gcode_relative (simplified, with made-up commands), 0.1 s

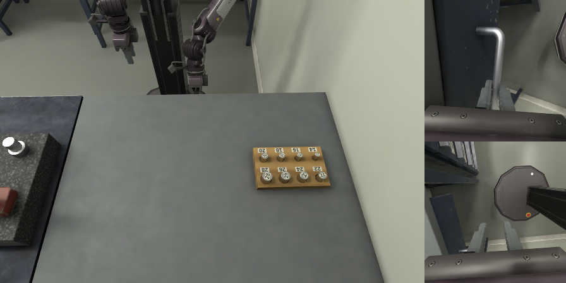R 241 -48 943, 0 -1 -100, -100 -5 0, 30. L 339 199 805, 49 4 -87, -87 -7 -50, 12. Base. Camera 968 285 1626, -49 -2 -87, -5 100 1

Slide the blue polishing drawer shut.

T2 G91 G1 X0.0 Y0.0 Z0.0 A0.0 B0.0 C0.0 S31.7
